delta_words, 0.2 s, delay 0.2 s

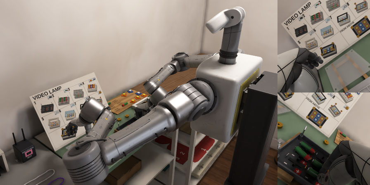R 21 792 1184, 0 100 0, -78 0 62, 0, tips 18 44 133, 18 58 135, 7 47 77, -11 44 68. L -254 706 931, 0 100 0, 78 0 -63, 104, tips 8 17 129, 25 -119 131, 6 -119 132, -11 -120 128. Base. Camera 830, 0 45 89, 100 -1 0

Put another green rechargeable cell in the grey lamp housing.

R left 4 up 37 away 12 tipaway 0 open 1t499493501i499507500m500500502r500500502 L right 1 tipaway 0t500500500i500500499m500500500r500500500 B500500500
